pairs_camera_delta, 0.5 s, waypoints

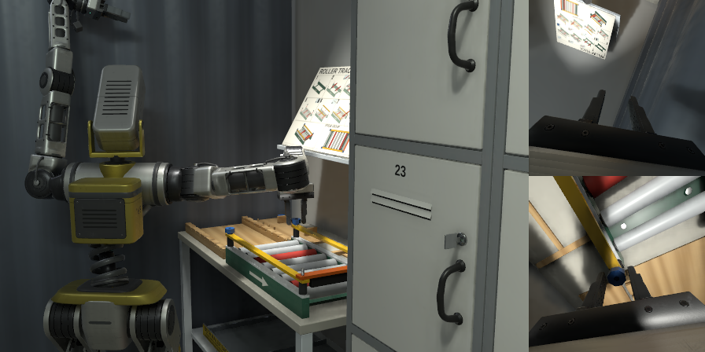R 101 142 1859, 4 98 17, -98 7 -19, 38. L -447 -511 1867, 90 22 38, -38 -2 92, 41. Camera 551, -1 -99 -16

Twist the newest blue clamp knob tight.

R: position x=+0 y=+1 z=+0 rotation rx=-1.9 ry=-46.5 rz=-8.0 | L: position x=+0 y=+0 z=+0 rotation rx=+0.0 ry=-0.1 rz=+0.0
